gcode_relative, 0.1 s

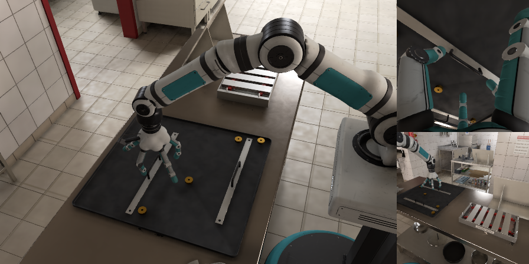R 706 112 61, 0 0 -100, -31 -95 0, 111, tips 0 -64 146, 113 -37 129, 37 52 147, -37 52 146, -112 -36 130. Base. Camera 273 784 933, 28 -67 -69, -94 -35 -4

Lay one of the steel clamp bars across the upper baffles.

G91 G1 X0.1 Y0.1 Z-7.1 A0.0 B0.0 C0.0 S112.0
